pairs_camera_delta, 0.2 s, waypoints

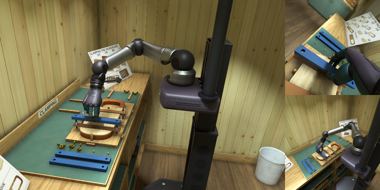R -221 107 1043, -6 91 41, -14 39 -91, 20, tips 15 31 124, 23 66 125, 6 66 125, -10 43 56, -22 42 51. Base. Camera 647, 5 -91 -41

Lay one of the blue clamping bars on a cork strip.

position x=+0 y=+3 z=-1 grip=-15 thumb thumb_x=+2 thumb_y=+24 thumb_z=-9 index index_x=-1 index_y=-13 index_z=-4 middle middle_x=+0 middle_y=-12 middle_z=-5 ring ring_x=+0 ring_y=+0 ring_z=+0 little little_x=+1 little_y=-1 little_z=+1
